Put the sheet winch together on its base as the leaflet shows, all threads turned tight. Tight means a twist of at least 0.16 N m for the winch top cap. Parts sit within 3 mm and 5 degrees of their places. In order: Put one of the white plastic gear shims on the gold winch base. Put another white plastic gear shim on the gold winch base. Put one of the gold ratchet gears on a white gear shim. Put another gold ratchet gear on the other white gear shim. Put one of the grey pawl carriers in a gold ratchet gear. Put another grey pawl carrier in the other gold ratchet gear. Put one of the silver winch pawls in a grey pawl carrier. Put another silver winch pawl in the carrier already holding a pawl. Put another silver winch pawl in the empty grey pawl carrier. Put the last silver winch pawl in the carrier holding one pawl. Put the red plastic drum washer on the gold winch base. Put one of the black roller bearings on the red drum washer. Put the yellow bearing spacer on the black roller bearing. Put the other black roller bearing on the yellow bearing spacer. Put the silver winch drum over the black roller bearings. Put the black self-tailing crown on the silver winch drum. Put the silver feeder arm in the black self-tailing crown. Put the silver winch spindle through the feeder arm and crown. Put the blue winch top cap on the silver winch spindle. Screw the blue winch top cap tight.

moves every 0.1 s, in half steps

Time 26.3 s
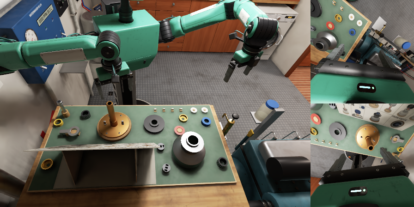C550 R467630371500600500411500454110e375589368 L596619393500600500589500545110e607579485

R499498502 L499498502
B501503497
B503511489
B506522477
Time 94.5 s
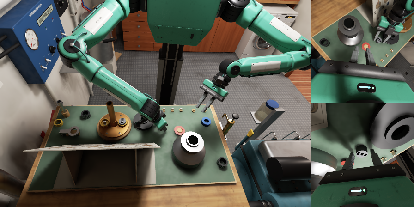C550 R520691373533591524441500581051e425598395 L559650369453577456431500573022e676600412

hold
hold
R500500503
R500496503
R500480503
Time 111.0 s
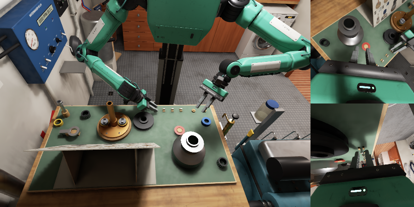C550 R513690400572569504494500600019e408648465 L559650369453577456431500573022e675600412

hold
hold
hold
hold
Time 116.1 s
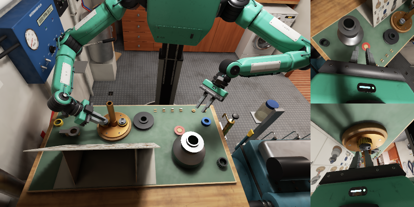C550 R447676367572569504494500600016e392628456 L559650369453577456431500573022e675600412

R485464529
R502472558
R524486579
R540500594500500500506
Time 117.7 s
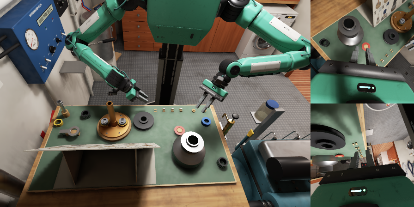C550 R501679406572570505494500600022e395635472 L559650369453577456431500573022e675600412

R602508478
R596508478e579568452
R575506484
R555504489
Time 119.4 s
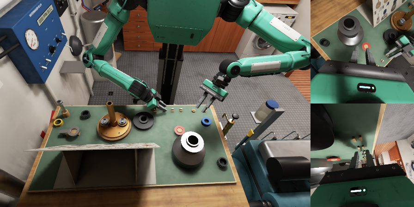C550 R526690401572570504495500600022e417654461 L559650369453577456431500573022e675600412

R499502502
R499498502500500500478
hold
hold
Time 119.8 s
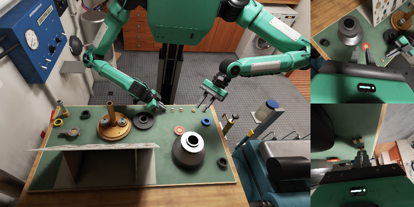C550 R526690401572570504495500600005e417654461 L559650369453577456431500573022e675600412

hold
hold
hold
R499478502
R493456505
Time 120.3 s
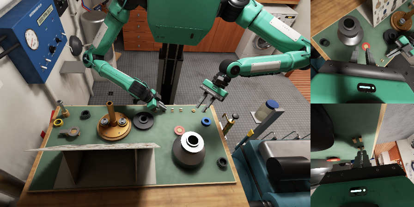C550 R526688401572570504495500600005e417654461 L559650369453577456431500573022e675600412

R465446512
R438446520
R417450525
R408454529
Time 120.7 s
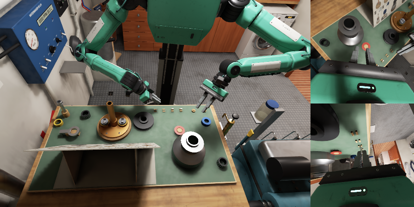C550 R513677405571570504495500600005e405645465 L559650369453577456431500573022e675600412

R404460522
R402466512
R399476500500498500500e443426535
R400484487e455434530
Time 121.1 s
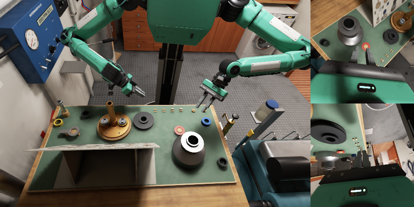C550 R491669407572570504494500600005e389628474 L559650369453577456431500573022e675600412

R401492477
R400496471
R401498467
R406500465
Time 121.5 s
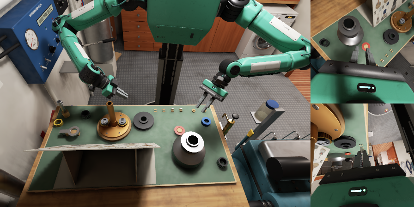C550 R469668401572570504494500600005e383615478 L559650369453577456431500573022e675600412

R406498455
R416496445
R426496433
R434496424
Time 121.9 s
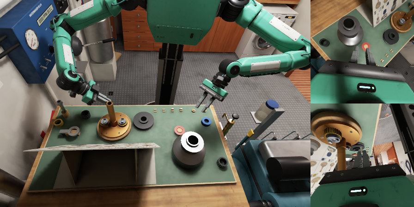C550 R449668388572569504494500600005e383615474 L559650369453577456431500573022e675600412

R444498422
R457500431
R482512457
R508524485
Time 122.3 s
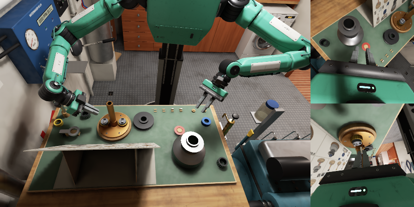C550 R440669373572569505494500600005e387621463 L559650369453577456431500573022e675600412

R513518501
hold
hold
hold
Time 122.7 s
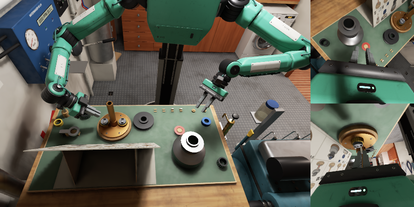C550 R441672373571570504494500600005e388622463 L559650369453577456431500573022e675600412

R516502500
R531504501
R536506502500502500500
R530506502
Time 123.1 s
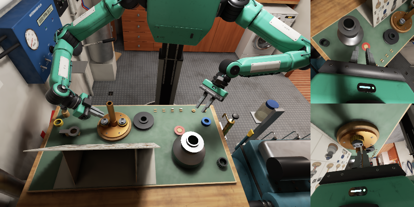C550 R446673373572570504495500600005e389624462 L559650369453577456431500573022e675600412

R519510503
R506514502
R500516503
R499514502
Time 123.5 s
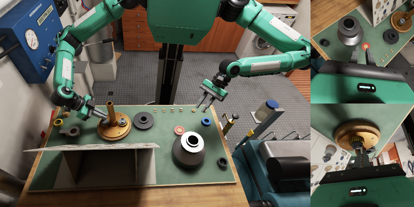C550 R448676373572570504495500600005e390626462 L559650369453577456431500573022e675600412

hold
R502500501
hold
hold
R502504501
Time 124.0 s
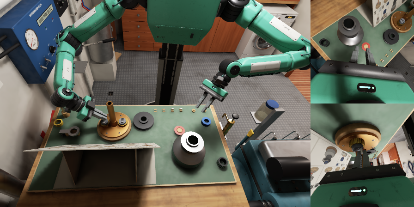C550 R448677373572570504495500600005e390626462 L559650369453577456431500573022e675600412

R502512501500500500510
R502508501500500500508
R500502503
hold
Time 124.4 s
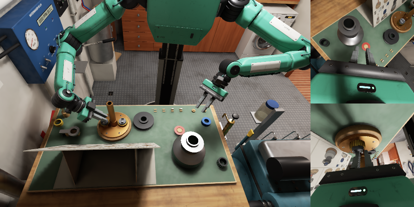C550 R448679373572570504495500600014e391627462 L559650369453577456431500573022e675600412

hold
hold
R490484502500500500503 L491510516500508500500
R476468503 L481524531499518502500
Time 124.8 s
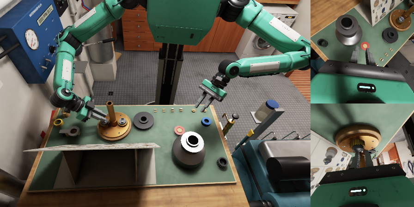C550 R448678373572569504495500600017e390626462 L558651370452577457433500574022e675600412

R464456505 L470538546497526503500e496514499
R454450510500500503500 L464548556496532505500e491520498
R442446521500500506500 L461550559498536506500e490522496
R431446530500498506500 L462552562498538506500e485522492
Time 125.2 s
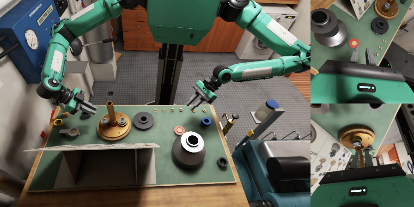C550 R435666376570571504495500600017e385618465 L549663382440574470456500590022e674604412

R426444533499498507503 L460552564498538506500e481522489
R427446535499500507500 L461550559498536506500e478520483
R427448535499500507500 L463550558499536507500e473516476
R433452531500498506500 L467550556500534506500e468512472
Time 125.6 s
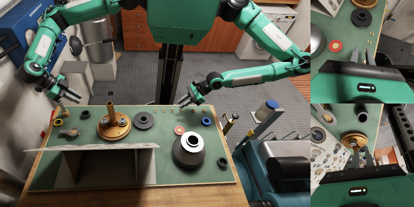C550 R418655383566575503495500600020e378603473 L540675395430571487482500598022e669609408

R446460525500498506500 L473538546499526504500e470508474
R466474518 L482526532500518503500e477504477
R485486511500500503500 L493512517502510501500e488500487
L500502506500504500500
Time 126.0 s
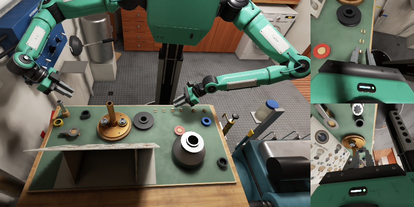C550 R411650386564577504494500600020e376595476 L537680401428569496494500600022e664611404

hold
hold
L502498501
R500498503
hold
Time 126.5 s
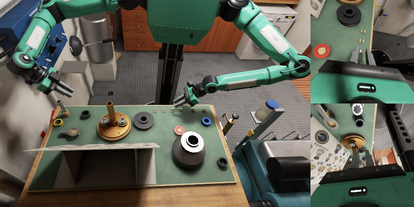C550 R411650386564577504494500600020e376595476 L537680401428570496494500600022e664611404

L503498503
hold
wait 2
R503498503 L496512502
L490526499
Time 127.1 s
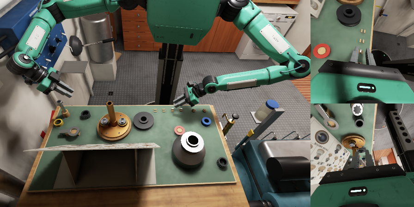C550 R411650386564577504494500600020e376595476 L537680401428570496494500600022e663612404

L487532497
L487532499
L494528500
L500522503
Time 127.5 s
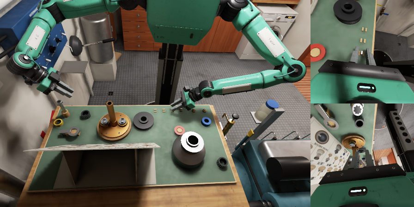C550 R411650386564577504494500600020e376595476 L534688400428570496494500600022e660617404

hold
L502502501
L502500501500500500478
hold
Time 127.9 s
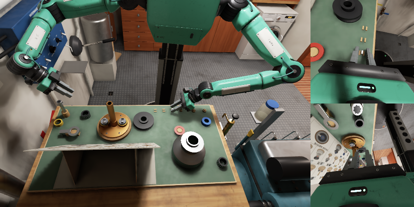C550 R411650386564577504494500600020e376595477 L534690400428570496494500600019e660618404

hold
hold
hold
hold
L503478503e502486491
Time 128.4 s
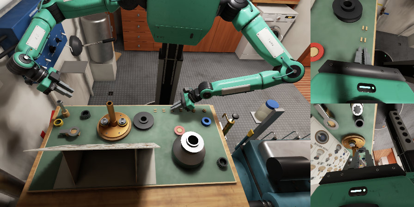C550 R411650386564577504494500600020e376595476 L534690400428570496494500600005e660618404

L496458499e502478486
L466454484e475484468
L434462469e444494448
L416472459e422500440
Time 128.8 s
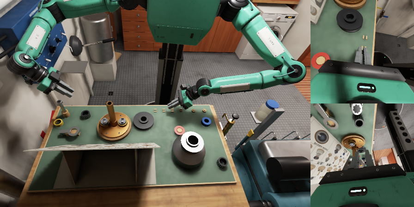C550 R411650386564577504494500600020e376595477 L526681397428570496494500600005e654615398

L409478455e415500442
L408478454e410496445
L413476453e413490451
L412472452e410484454
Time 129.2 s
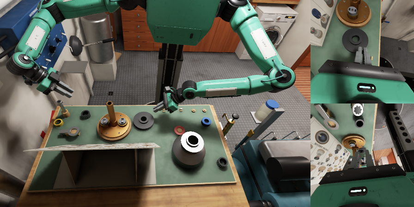C550 R411650386564577504494500600020e376595477 L506676386428570496494500600005e635614386

L413472451e411476456
L414470449e411472462
L416470448e411472468
L422472453e417472473
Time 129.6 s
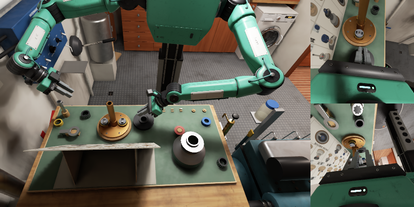C550 R411650386564577504494500600020e376594477 L486670374428570496494500600005e615608377

L431478461e426478481
L450498475e443494492
L473516492
L492514501
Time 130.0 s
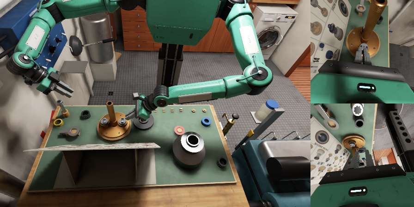C550 R411650386564577504494500600020e376594477 L474670368428570496494500600005e603606375

L502504501
hold
hold
hold
hold
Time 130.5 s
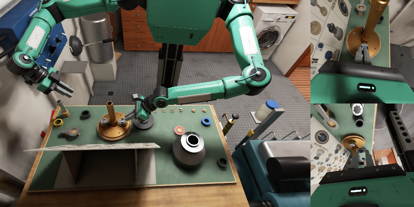C550 R411650386564577504494500600020e376594477 L473671368428570496494500600005e603607375

hold
L503498505
hold
L503498503
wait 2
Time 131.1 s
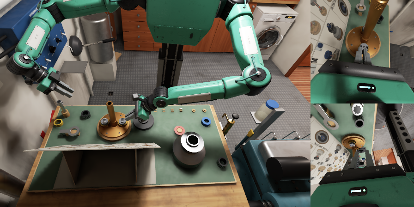C550 R411650386564577504494500600020e376594477 L474671368428570496494500600005e603607375

L487502499
L473506498
L467506498
L473506498
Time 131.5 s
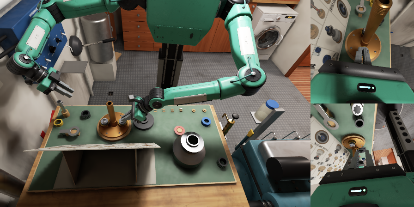C550 R411650386564577504494500600020e376594477 L468672367428570496494500600005e598608376

L484510500
L497514503
L503514503
L503512503
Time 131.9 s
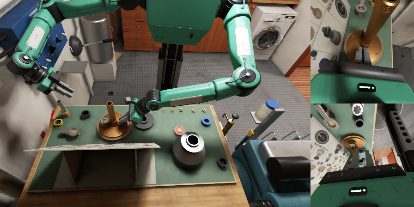C550 R411650386564577504494500600020e376594477 L466675367428570496494500600005e595610376

hold
hold
hold
hold
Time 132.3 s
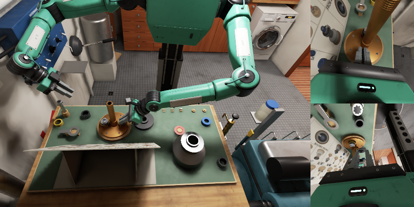C550 R411650386564577504494500600020e376594477 L466676367428570496494500600005e595611377

L503506503
L503512503500498500510
L503508503500498500508
hold
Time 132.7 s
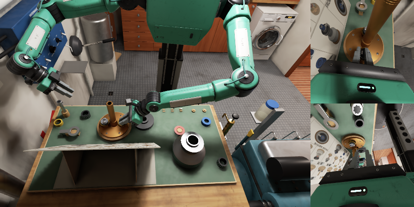C550 R411650386564577504494500600020e376594477 L466678367428569495493500600013e595612377

hold
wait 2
L514486502500500500504
L529470504e525476490
L545462510
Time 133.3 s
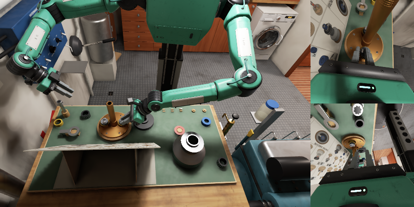C550 R411650386564577504494500600020e376595477 L469675367428569495493500600017e598610376

L559468520
L573484532
L585500540500502500505
L589508544e582508519
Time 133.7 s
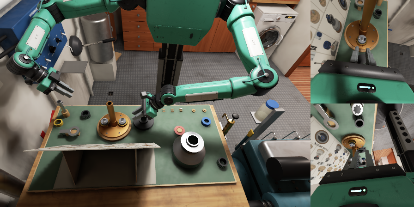C550 R411650386564577504494500600020e376594477 L484671373428570495494500600022e614609377

L590510546e582506521
L590512546e583506527
L588510545e581506531
L589510544e583502536
